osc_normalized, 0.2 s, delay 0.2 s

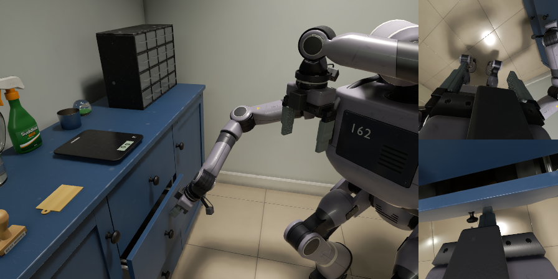R 582 -434 478, 42 -42 -80, -72 -70 -1, 0. L 402 -33 919, 0 0 -100, 0 -100 0, 94. Camera 885 365 1210, -45 -77 -45, -86 51 -2

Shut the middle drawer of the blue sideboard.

[0.049, -0.051, -0.001, 0.000, 0.000, 0.000, 1.00, 0.000, 0.000, 0.000, 0.000, 0.000, 0.000, -1.00]
